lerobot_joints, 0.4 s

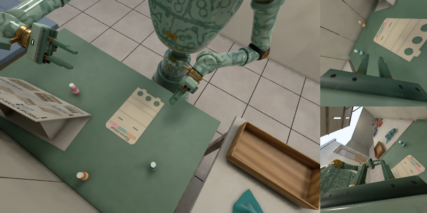R joints 63 28 -45 47 -86 112 -80, 547 -148 339, -18 97 -18, 71 0 -70, 40. L joints -16 25 -26 129 0 -55 -19, 378 162 141, 83 -18 -53, -56 -30 -77, 27. Torso joints 451. Base. Camera 718 261 761, -41 -18 -89, -55 83 8
{"right_j1.pos": 62.8, "right_j2.pos": 27.9, "right_j3.pos": -45.4, "right_j4.pos": 47.4, "right_j5.pos": -85.6, "right_j6.pos": 112.4, "right_j7.pos": -80.3, "right_grip.pos": 36, "left_j1.pos": -16.5, "left_j2.pos": 25.1, "left_j3.pos": -25.8, "left_j4.pos": 128.8, "left_j5.pos": 0.4, "left_j6.pos": -55.2, "left_j7.pos": -19.1, "left_grip.pos": 25, "t1.pos": 451.0, "forward.pos": 0.0, "left.pos": 0.0, "turn_left.pos": 0.0}

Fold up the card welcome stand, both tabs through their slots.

{"right_j1.pos": 62.8, "right_j2.pos": 27.9, "right_j3.pos": -45.4, "right_j4.pos": 47.4, "right_j5.pos": -85.6, "right_j6.pos": 112.4, "right_j7.pos": -80.3, "right_grip.pos": 36, "left_j1.pos": -6.1, "left_j2.pos": 27.1, "left_j3.pos": -30.8, "left_j4.pos": 126.0, "left_j5.pos": 27.2, "left_j6.pos": -67.3, "left_j7.pos": -20.6, "left_grip.pos": 21, "t1.pos": 451.0, "forward.pos": -0.1, "left.pos": 0.1, "turn_left.pos": 0.0}
